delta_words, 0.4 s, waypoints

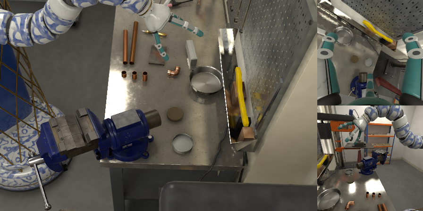R 119 877 914, 73 68 -2, 2 -5 -100, 142, tips 0 -82 147, 71 41 147, -71 41 147. Camera 1286, 4 81 59, 100 -5 0

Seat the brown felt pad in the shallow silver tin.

R down 114m500500500
